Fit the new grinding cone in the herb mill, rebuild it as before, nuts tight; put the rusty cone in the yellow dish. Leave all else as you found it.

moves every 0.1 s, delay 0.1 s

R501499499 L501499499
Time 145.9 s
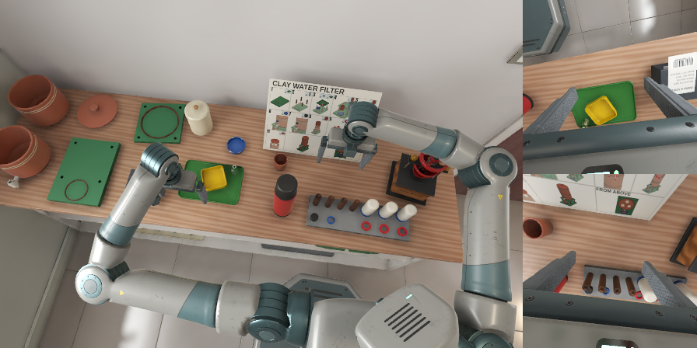C566 R566747366500600500599500484128e644689335 L439747335500600500401500516128e402716269

R501497499 L501497499
R501492499e498494501 L501492499e500492501
R500485499e498486501 L501484499e500485500
R500477499e498478501 L501476499e500476500
R501471498e498473500 L501470498e500471500
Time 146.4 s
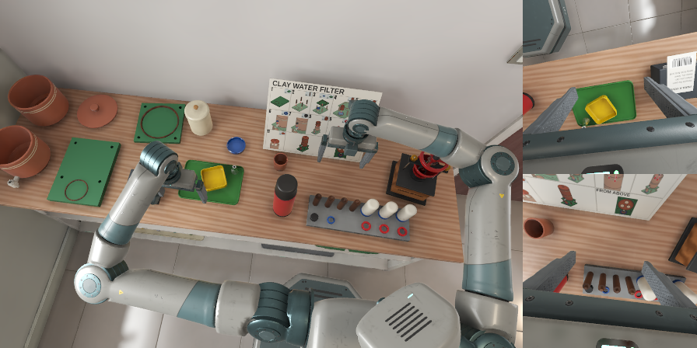C566 R566744367500600500599500484128e644687335 L439745335500600500401500516128e402714269

R501466499e498471500 L500466499e500469502
R501468499e498472500 L500468499e500470502
R501470499e498473500 L501469499e500471502
R501474499e498476500 L501474499e500474501
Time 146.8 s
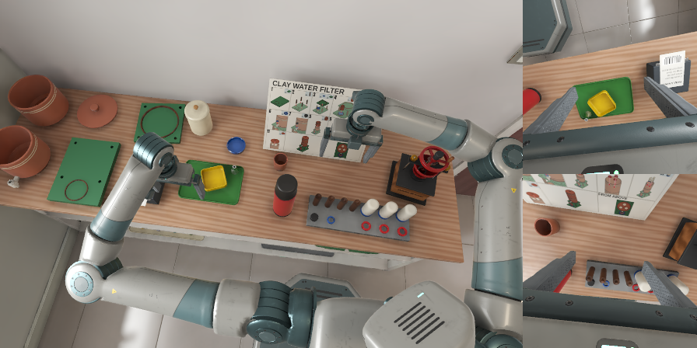C566 R566732366500600500599500484128e644674335 L439732335500600500401500516128e402701269

R501477499e498479501 L501476499e500477501
R501476499e498478501 L501476499e500476500
R500474498e498476501 L501474499e500474500
R500472498e498474501 L501473498e500473500
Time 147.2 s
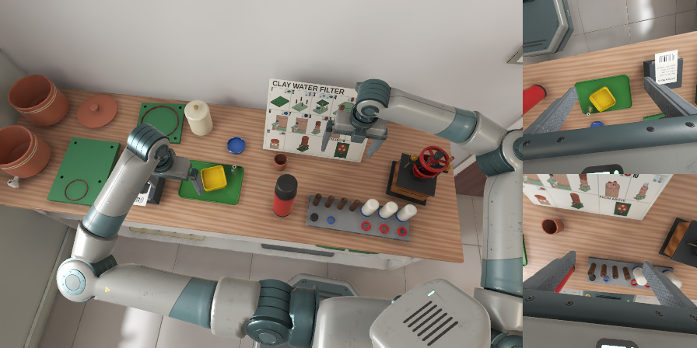C566 R566725367500600500599500484128e644668335 L439725335500600500401500516128e402695269

R501472498e498474500 L501471498e500472500
R501476499e498477500 L500475499e500475500
R501480499e499481501 L501479499e500479500
R501485499e499484501 L501485499e500482499
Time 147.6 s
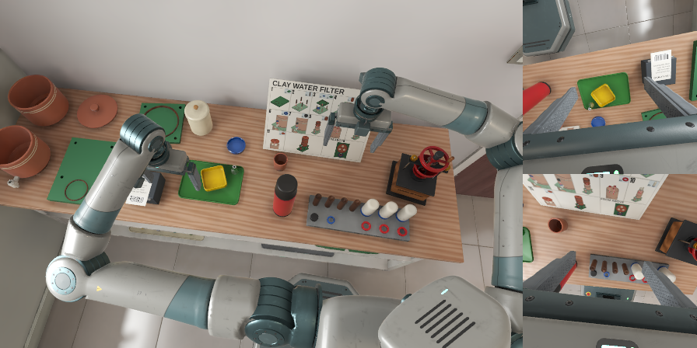C566 R566714366500600500599500484128e644657335 L439714335500600500401500516128e402684269

hold
hold
hold
hold
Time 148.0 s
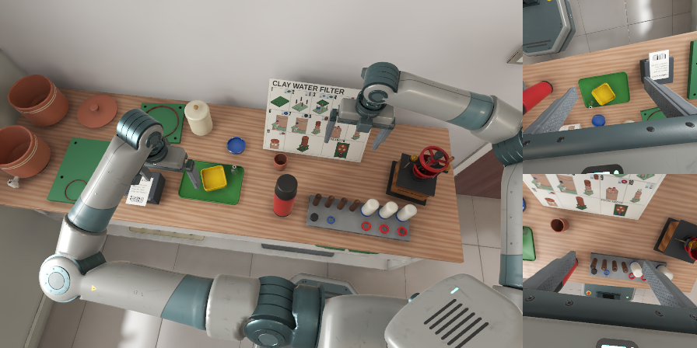C566 R566712366500600500599500484128e644654335 L439712335500600500401500516128e402681268

hold
hold
B499495504
B498483513
B496467525
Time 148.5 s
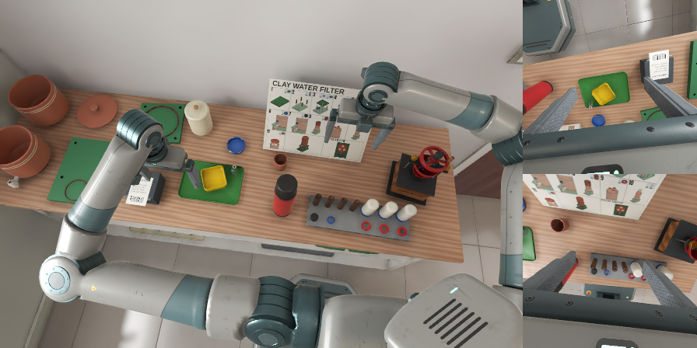C566 R566712366500600500599500484128e645654335 L439712335500600500401500515128e402681268

B494455535
B493448539
B493448539
B494454535
